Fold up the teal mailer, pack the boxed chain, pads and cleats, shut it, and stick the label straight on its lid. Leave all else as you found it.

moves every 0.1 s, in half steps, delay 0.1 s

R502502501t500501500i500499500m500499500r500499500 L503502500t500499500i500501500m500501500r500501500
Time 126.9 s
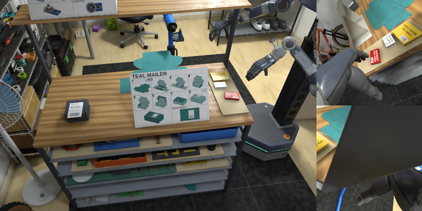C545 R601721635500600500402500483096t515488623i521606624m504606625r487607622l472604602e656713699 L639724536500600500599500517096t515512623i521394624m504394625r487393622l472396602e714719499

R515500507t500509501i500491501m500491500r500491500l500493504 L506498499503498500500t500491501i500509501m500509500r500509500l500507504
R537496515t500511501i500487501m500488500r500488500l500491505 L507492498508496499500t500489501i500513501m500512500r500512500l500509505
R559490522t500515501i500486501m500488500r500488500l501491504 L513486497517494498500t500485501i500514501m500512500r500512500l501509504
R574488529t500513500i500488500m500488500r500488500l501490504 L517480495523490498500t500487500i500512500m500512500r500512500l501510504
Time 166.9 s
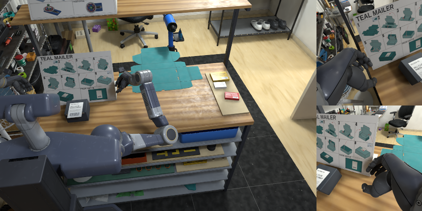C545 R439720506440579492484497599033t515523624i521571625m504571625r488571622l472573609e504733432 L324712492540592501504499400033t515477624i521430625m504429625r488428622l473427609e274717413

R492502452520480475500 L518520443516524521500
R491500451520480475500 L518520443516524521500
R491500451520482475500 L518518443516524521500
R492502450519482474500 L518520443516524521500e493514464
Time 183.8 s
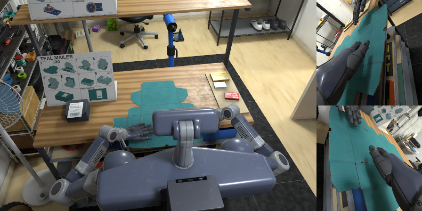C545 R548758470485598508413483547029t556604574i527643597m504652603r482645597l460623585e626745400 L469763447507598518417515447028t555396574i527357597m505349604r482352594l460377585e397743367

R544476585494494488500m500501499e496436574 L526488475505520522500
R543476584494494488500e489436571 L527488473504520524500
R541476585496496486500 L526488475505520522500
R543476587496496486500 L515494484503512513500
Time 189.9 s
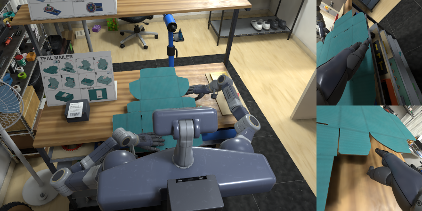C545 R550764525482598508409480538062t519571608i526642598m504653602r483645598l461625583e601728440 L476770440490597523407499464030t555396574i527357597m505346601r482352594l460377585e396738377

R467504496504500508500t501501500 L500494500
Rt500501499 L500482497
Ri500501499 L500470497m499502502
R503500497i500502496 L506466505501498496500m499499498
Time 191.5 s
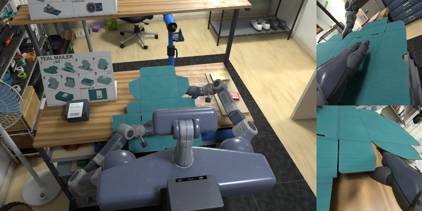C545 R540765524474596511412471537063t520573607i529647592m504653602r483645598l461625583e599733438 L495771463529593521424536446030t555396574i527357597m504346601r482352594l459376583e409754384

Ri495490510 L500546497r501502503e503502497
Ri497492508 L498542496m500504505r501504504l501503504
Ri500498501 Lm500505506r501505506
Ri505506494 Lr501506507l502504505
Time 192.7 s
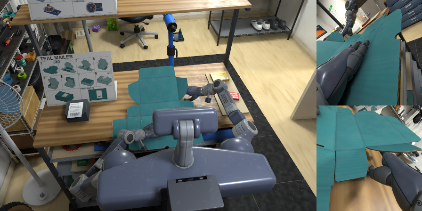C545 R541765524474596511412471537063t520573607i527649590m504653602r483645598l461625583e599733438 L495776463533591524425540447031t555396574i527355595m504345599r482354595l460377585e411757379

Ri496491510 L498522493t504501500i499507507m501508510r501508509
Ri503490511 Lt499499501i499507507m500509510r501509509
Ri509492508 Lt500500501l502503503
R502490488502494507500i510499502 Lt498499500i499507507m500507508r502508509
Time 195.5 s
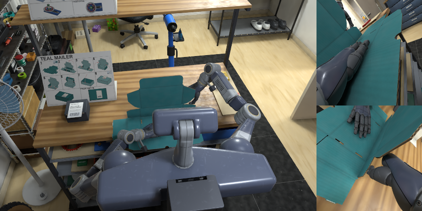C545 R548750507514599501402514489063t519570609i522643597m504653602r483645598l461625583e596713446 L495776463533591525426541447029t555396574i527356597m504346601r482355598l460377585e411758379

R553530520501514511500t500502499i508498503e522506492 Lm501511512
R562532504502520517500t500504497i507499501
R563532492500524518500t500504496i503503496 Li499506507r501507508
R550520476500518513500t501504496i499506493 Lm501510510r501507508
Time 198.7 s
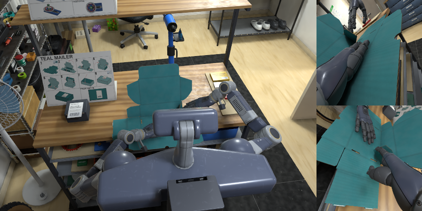C545 R552754483500600500401500512061t520572607i528644596m505653602r483645598l461625583e620729424 L495776463533591524426541447029t555396574i526356597m504346601r482355597l460375583e411758379

R467512506500512500500m501501499
R526504513499502502500m498500501
R580496516500494503500i500500499m495499502e522492479 L495516493r501507507
R603492516502492504500i500501498m492497503e527488476 L497486495
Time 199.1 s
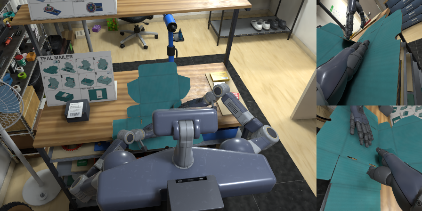C545 R547755483500600500402500518062t520572607i527644597m507655600r483645598l461625583e619730425 L495776463533591524426541447029t555396574i527357597m504347602r483356598l460375583e411758379

R604492512500492503500i501502497m496500500e525484479 L490464497491504511500m501512512r501507507
R601494502500492503500i501504495m501503496e523486478 L471462507494514508500i500503503r501504505
R594496483502492504500 L454470519496524505500i500496496m501503503r500496497
R574502450501496508500m503503496 L442486527499532502500i500494494m500494494r499493493
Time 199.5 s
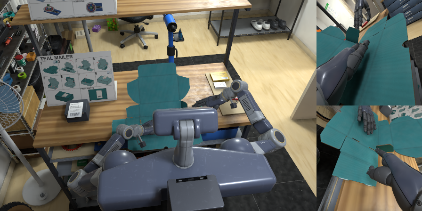C545 R570753486497600500401497512061t520572607i527644597m501653603r483645598l461625583e624729419 L492770464531593520422536449020t555396574i527363603m505358613r484362605l460375583e407752385

R557508420500498510500i500500499 L435498529500536500500m499489489
R546512406500498510500i500499501e527534413 L432500533500536500500m499491491
R540514403501500511500i500498503e520532408 L435504532500536500500i500499499m499494494
R538516402501500511500 L444514527500530500500
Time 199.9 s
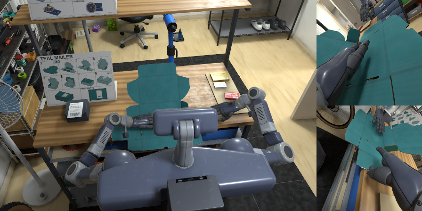C545 R584754471489599501401489510063t520572607i527645594m504654601r483645598l461625583e630735402 L479768470534593511411536471028t555396574i527357597m505349604r483356598l460375583e406747392

R534518404500500510500 L458524520500522500500
R527528406500500510500i500500499 L477532509
R518542414500500510500i500501498e478542420 L493540502500504503500
R504560431500500510500i500502497e469544431 L500544497
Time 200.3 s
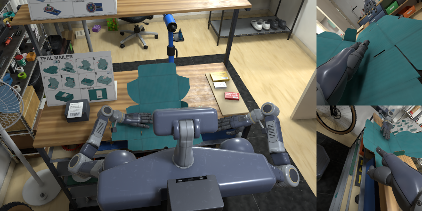C545 R591759448480598503403480510062t520572607i527644597m504654601r483645598l461625583e628748377 L470773475536593505408536486029t555396574i527357597m504347602r483355598l460375583e408745399

R492574447498500509500i500504495e460546444 L500538497500500500500
R485580455498500509500e454546452 L500530497
R486570463499500507500i500502497
R492540481 Lm501505506r500504505l500501501
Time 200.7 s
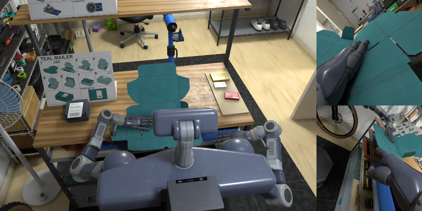C545 R589775437473596503404473510063t520572607i527646594m504654601r483645598l461625583e617759365 L470777475539592506409539487032t555395573i526353593m504343597r482352593l460375583e410747398

Ri500498502 Lt501501502i501505506r500505506
R500502500i500498503 Lm501506507
Lt501502502i501506507r500506507l500502502
R488502498m500502497 Lt499501502m500507508r500506507
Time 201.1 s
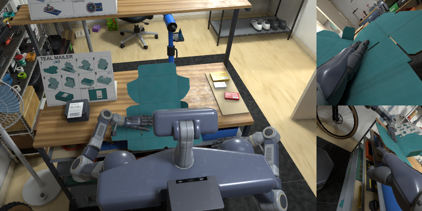C545 R589777435472596503404472510062t520572607i527645595m504654601r483645598l461625583e616760364 L470777475539592506409540487032t556396573i527354593m504343597r482352594l460375583e410747398

R458506497500498500500i500500499 Lt500501502i500506507r500507508l500503503
R431508496i500501498 Li500507508m500507508r500507508
R421508495500500503500i500502497m500503496 Lr500507508
R421508495i500504495 Lt501501501i500507508m501507509r500508508l500502502
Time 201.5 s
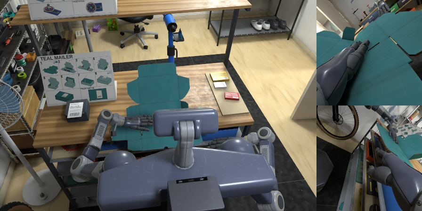C545 R581778435472596503404472509061t520572607i527643598m504654602r483645598l461625583e613763364 L470776475540592506409540487032t556396575i527355594m504344599r482353595l460377585e410747398

R421508495e448536510 Lt502501501i500508508m501508509r500508508l500502503
R421508495500498503500e431544516 Li500508509m501509510r500508508l500503503
R421508495i500500499e416544517 Lm501507508r500508508l500502502
R420508494i500499501m500501499e396544521 Lt502501500m501508509r500508509
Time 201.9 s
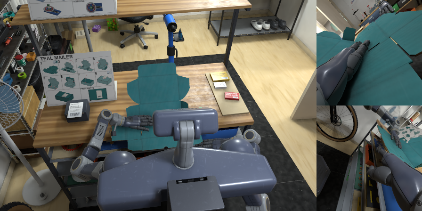C545 R561780434470595503405470508064t520572607i527647593m504656600r483645598l461625583e595773366 L470776475540591506410541487031t557397575i527356596m504345601r482355597l460378586e410747398

R420508494i500498503r499501499e366542528 Lt500501500
R430500494500500503500i500498503r499501498e369528528 Lm500509509
R457478493500502503500r499501498e442508517 Lt499500500i501508508
R476460491500506500500i500499500e505500509 Lt503501500
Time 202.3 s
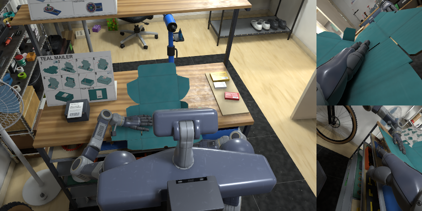C545 R546780433469595503405469509063t520572607i527644596m504656599r482644598l461625583e571779371 L470776475541591506410541488031t556397575i527356596m504346601r482355597l460378586e410747398

R477456487500512497500r499503497 Lt504501500
R469456485501518496500i500500499r500504496 Lt503501500i500508508m500509509l501500501
R462456490501520496500r501504496 Lt501500500l500498499
R461458494499518494500i500500501m500499501l498503496 Lt499500501l500498498
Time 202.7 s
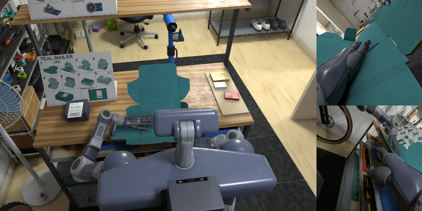C545 R541770431472596505406472520063t520572607i527643596m504656599r482647595l462623586e569780372 L470775475542591506410542488030t558397574i527356596m505346602r483356598l460379587e410747398

R463460501500514490500r501498502l497503496 Lt498500501r499506506
R462462508499510486500m500499501r500499501l495502496 Lt497499501i500508509m500509509
R463464517496508486500m500498502r500498502l494502496 Ll500499499
R461464525496506486500l493502496 Ll500499498
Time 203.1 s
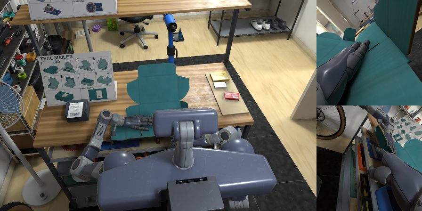C545 R533761432482598505406482530062t520572607i527644597m504655600r483646596l461621587e596773385 L470776475541591506410541487030t556396575i526357597m504347602r482355598l461378587e410747398

R466468532497506485500l494502496 Lt500500499i500507508
R474472541495504483500l495504494 Lt501500500i500508508r501506506l499499498
R485478550492504481500l498505493 Li500509509
R493486553492502478500l500506492 Li500510510l499498497
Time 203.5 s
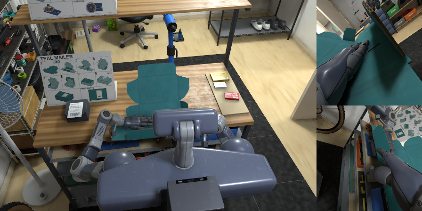C545 R527754439495600502406495533061t520572607i527643597m504653602r483645597l458622585e604759413 L470776475541591506410541487030t556396574i526356597m504346601r482355598l460378587e410747398

R496496556490502474500l503505495 Li501508507m501509510
R497504552491502477500r498499501l505501501e492438571 Ll499498496
R499506530494502485500r494499501l504497505 Li501507507l499498496
R511506506500502497500r490499500l501497504 Li501508508m501509509l499498495
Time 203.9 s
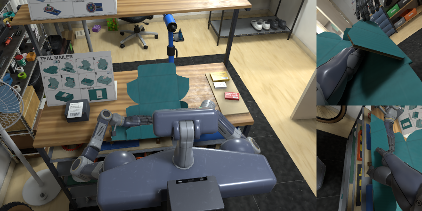C545 R526752448510599496406511533061t520572607i527643597m504653602r486645598l460628579e603749426 L470776475541591506410541487030t556396574i527357597m504346601r482355597l460378587e410747398

R539502483502502510500r489500499l499500500 Lm501510510l499497494
R565502468505502517500r489500499l498503496 Ll499497494
R576508461506502518500l499503496 Ll500498497
R574518460506502518500r499499502l500500499e537546385
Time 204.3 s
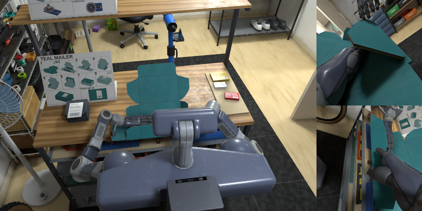C545 R533752446505600499406505533061t520572607i527643597m504653602r478646596l461625583e607753418 L470776475541591506410541487030t556396574i527356596m504346601r482355597l460376585e410747398

R571524460505502517500r506498504e529538376 Li500508508l500499499
R561524467503500515500r511497505l501498502e513530389 Ll500499499
R534516481r509500501l499497504 Lm500510510
Rr502502497l498495506 Lm500511510l500499499
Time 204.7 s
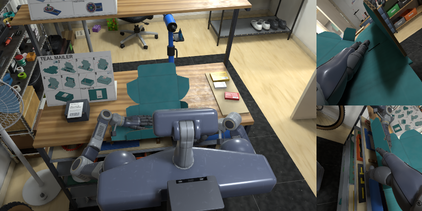C545 R547755438491600504406490533061t520572607i527643597m504653602r482644599l462625582e611763391 L470776475541591506410541487030t556396574i527357597m504346601r482355597l460376584e410747398

R503506500r498503496l496495506 Li501508509
Rr497504495l495493508
R511510496r498504495l496492508 Lm501511511
R536522488499500504500l495495505e498510452 Li501508508m501512512
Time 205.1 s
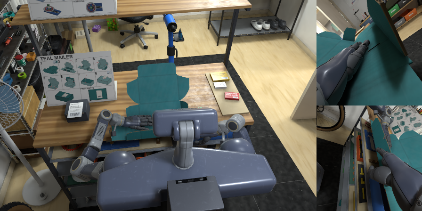C545 R548755437490599504406489532061t520572607i527643597m504653602r483646597l459623585e611764388 L470776475541591506410541487030t556396574i527356597m504346601r482355597l460375583e410747398

R557530484499496507500l495500499e503506430
R561526498496488499500l496501497e524484468
R557520515493482489500l499503496e547460512
R554518526494480485500l502503495e567442526 Lr501506507
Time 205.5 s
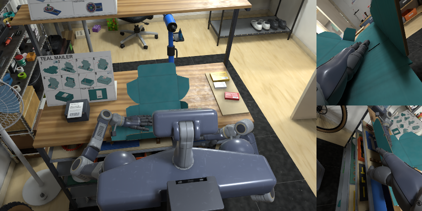C545 R559758436488599505404487524061t520572607i527643597m504653602r482648595l456626580e614763380 L470776475541591506410541487030t556396574i527357597m504347602r482355598l460375583e410747398

R550514530493484487500l504503495e562442532
R532504539492492491500l504500500e541452544
R511494547l503499503 Lr501506506
R497490552l499497505 Li500508508r501505505
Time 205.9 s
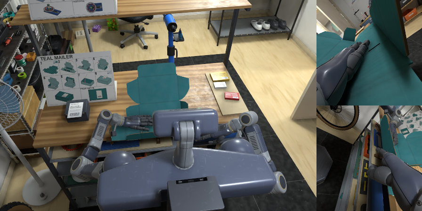C545 R567759443494600502401494514061t520572607i527643597m504653602r482648595l463630576e623754387 L470776475541591506410541487030t556396574i527357597m504347602r482355598l460375583e410747398

R490492551l495495507
R485494550l494493509 Lr500506506
R481494549r498501499l496495506
R475492547501500498500r495503495l501500500 Lm501511512
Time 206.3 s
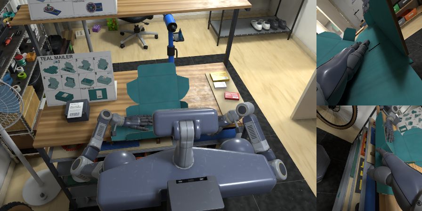C545 R565757454495600500401495514061t520572607i527643597m504653602r484647595l458623585e623749399 L470776475541591506410541487030t556396574i527357597m505347602r483355598l460375583e410747398

R470490543501498496500r494503495l503502497
R464490538499496492500r498503496l503503497e498458563
R458490530499492489500m498503497r502501498l501503496 Lm501512512
R451492519499488489500m497504496r503499501 Lm500513513
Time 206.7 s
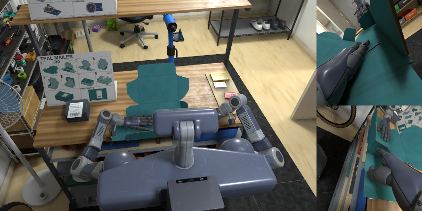C545 R558754464499600500401499512061t520572607i527643597m505652603r479649592l461624585e622742412 L470776475541591506410541487030t556396574i527357597m505346602r483356598l460375583e410747398

R451492506500486487500m498504495r502496505l500501498
R455496486500486487500i500502497m500499500r501496505l500501498 L500524497496500515500i500507507r500505506
R476500473500490490500i501504495m502500500 Lm500514513
R530502473502504504500m502502497
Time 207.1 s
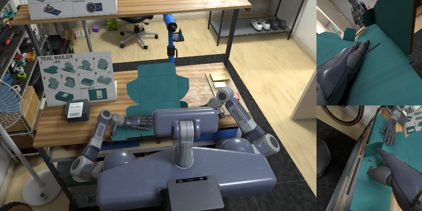C545 R549753464508600499400508503062t520572607i526643598m503655601r482646596l461624585e619737420 L470776475541591507410541487030t556396574i527357597m505346602r483355598l460375583e410747398

R578504481503516515500i502503495e536528424 Lr500504504
R598504484502522520500i503503495e536532408 L500524497m500512511
R596506483503522518500i501500499m500503496e524532411 Lm500511510
R594508483506518515500i499497505e513532415 Lm500512511r500505505
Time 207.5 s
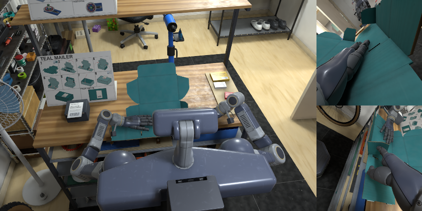C545 R564753459498600501401498514064t520572607i529648590m504654602r482645597l461623585e625745401 L470776475541591507410541487029t556396574i527357597m504347602r482355598l460375583e410747398

R592510482510516513500e504532419
R592518479518514510500i499496505m500501498e494534415 Lr500505505
R589524477525512507500i499499501e483540416
R581532476527512504500e468542422
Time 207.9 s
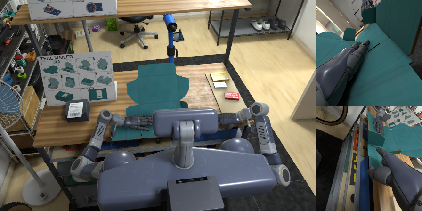C545 R584755455489598513404486524062t520572607i527644597m504655601r482645597l461623585e623754381 L470776475541591507410541487030t556396574i527357597m504347602r482355598l460375583e410747398

R572542478527512501500i499500500m500503496e450550438
R548560485521514499500i500499501
R523576491511516499500
R505580497504518498500m500502498e420554487 Lr500504505
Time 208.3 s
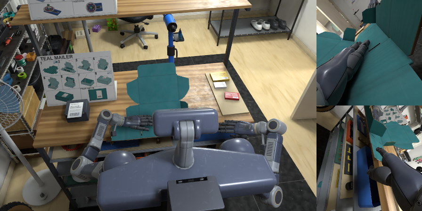C545 R598766452489594532407479531062t520572607i526643597m504655600r482645598l461624585e608766369 L470776475541591507410541487030t556396574i527357597m504347602r482355598l460375583e410747398

R498572499498516499500e419548504
R496542499498508499500m500500499
Rm500498502
Rm500497503 Lr500504504
